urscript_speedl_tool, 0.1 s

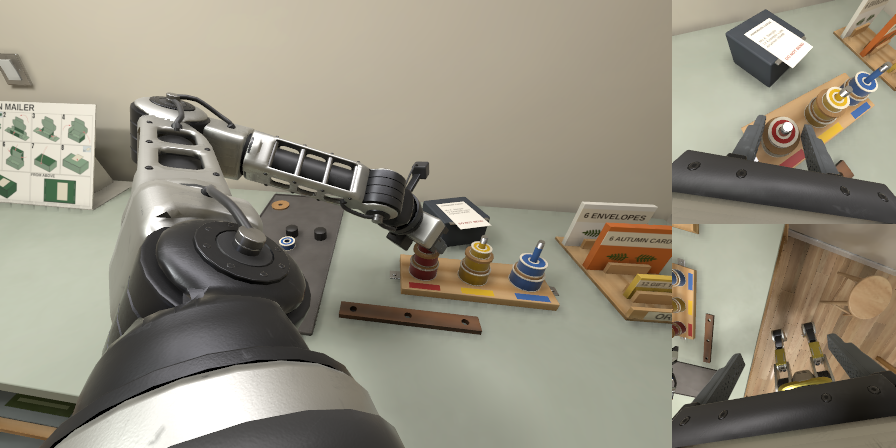R 328 70 55, 0 100 0, 36 0 -93, 110. L 181 352 489, 55 71 44, 62 0 -78, 48. Base. Head 69 33. Camera 451, 0 54 84, 100 0 0

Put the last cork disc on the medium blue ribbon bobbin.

speedl(in_tool([0.000, 0.000, 0.000, 0.00, 0.00, 0.00]), a=5) # right
rq_move(0) # right
speedl(in_tool([0.017, -0.004, -0.138, 0.07, 0.00, -0.07]), a=5) # left
rq_move(144) # left
set_base([0.000, 0.000, 0.00])
set_head([0.00, 0.00])
